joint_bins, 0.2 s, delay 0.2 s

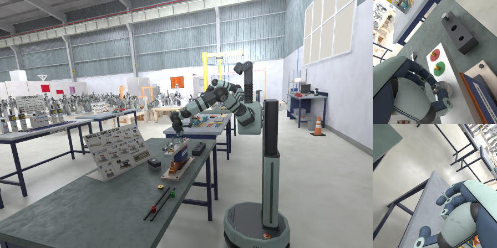R joints 159 54 44 88 75 -13 -52, 510 -409 313, 0 0 -100, 98 -20 0, 26, tips 13 13 91, 13 66 91, 5 37 62, -8 34 55. L joints 150 43 -9 84 -13 -64 -96, 481 377 164, 2 0 -100, -22 98 -1, 4, tips 19 -28 91, 15 -52 92, 5 -38 53, -8 -36 47. Torso joints 720. Base. Camera 53 1549 518, 31 -93 -19, -95 -30 -6

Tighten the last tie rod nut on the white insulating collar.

128 128 128 128 128 128 128 82 128 128 128 128 128 128 128 128 128 128 128 128 106 119 138 103 109 91 103 0 128 128 128 128 128 128 128 128 128 128 128 128 128 128 128 128
